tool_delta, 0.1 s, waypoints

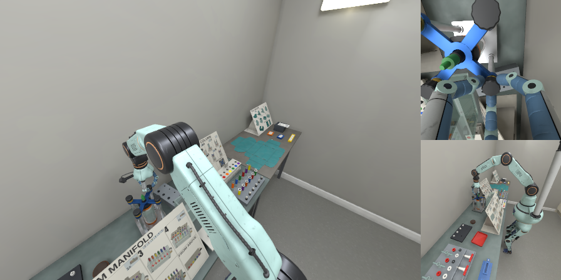R -321 595 489, 0 100 -1, -20 1 98, 23, tips 0 -19 146, 19 8 146, -16 10 146. Base. Camera 804, 0 53 85, 100 0 0

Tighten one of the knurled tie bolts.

R501502499500501542486t500516492i475494487m518485488 B500500500
